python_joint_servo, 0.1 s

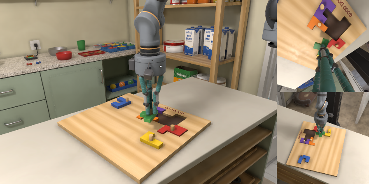R joints -10 -12 46 111 -7 26 15, 544 160 94, 0 0 -100, 1 -100 0, 13. Torso joints 841. Camera 19 576 433, 76 -53 -37, -58 -81 -4
arm.servo_j([-0.172, -0.215, 0.812, 1.931, -0.123, 0.460, 0.265])
arm.gripper.move(0.013)
torso.move(0.841)

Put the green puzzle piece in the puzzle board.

arm.servo_j([-0.053, -0.267, 0.828, 1.882, -0.129, 0.496, -0.255])
arm.gripper.move(0.000)
